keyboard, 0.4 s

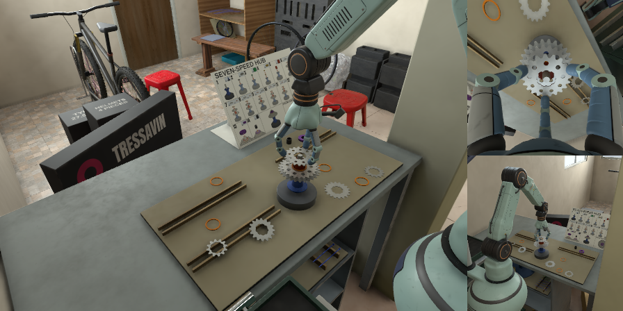R 163 492 698, 0 100 -1, -53 -1 -85, 71, tips 0 -40 147, 39 24 147, -39 22 146. Base. Camera 1490, -3 58 81, 100 4 0

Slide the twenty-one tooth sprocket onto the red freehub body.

> d1 f6 x15
